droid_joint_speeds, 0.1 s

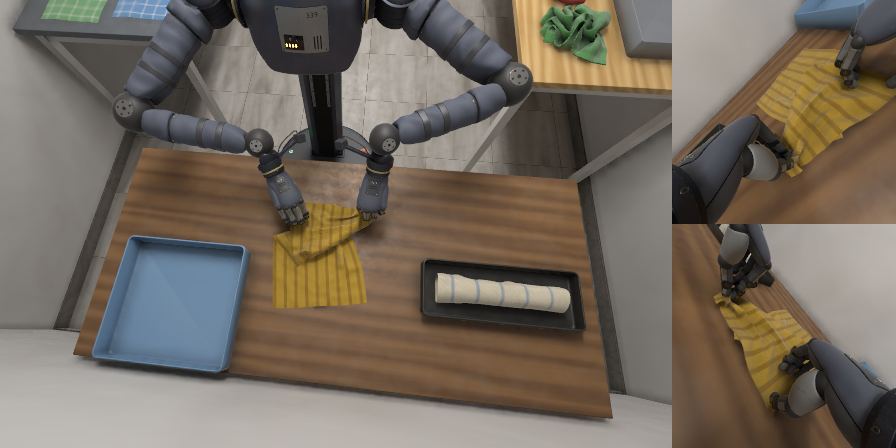R joints 68 38 -96 119 -162 57 -109, 488 -20 21, 19 12 -97, 83 51 23, 36, tips 15 22 124, 21 73 125, 4 74 125, -13 74 121, -28 76 109. L joints 71 55 -90 124 38 -66 68, 486 166 41, 1 0 -100, -98 21 -1, 0, tips 14 -39 125, 18 -52 126, 3 -53 125, -12 -47 122, -27 -49 110. Torso joints 693. Base. Camera 815 125 877, -32 -4 -95, -4 100 -3

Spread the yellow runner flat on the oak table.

[0.18, -0.05, -0.05, -0.03, 0.53, 0.11, -0.20, 0.50, 0.000, 0.000, 0.000, 0.000, 0.000, 0.000, 0.000, 0.000, 0.000, 0.000, 0.000, 0.000, 0.000, 0.000, 0.000, -0.03, -0.03, 0.00, 0.10, -0.07, -0.10, 0.10, 1.00, 0.000, 0.000, 0.000, 0.000, 0.000, 0.000, 0.000, 0.000, 0.000, 0.000, 0.000, 0.000, 0.000, 0.000, 0.000, 0.000, 0.000, 0.000, 0.00]
